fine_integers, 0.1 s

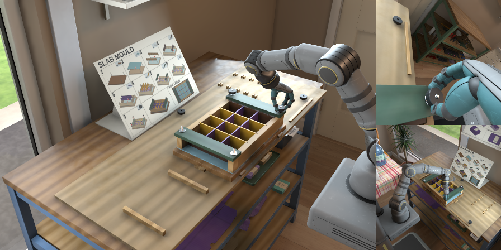R 434 -144 114, 0 -1 -100, -69 -72 1, 17, tips 1 24 103, 22 51 104, 8 57 105. Base. Camera -44 1048 879, 49 -67 -56, -81 -59 -1
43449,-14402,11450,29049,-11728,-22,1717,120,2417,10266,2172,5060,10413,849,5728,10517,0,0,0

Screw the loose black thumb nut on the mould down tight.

43307,-14427,11478,28087,-14136,-87,101,1622,5901,8645,1773,3692,9813,476,3819,9673,-10,2,0
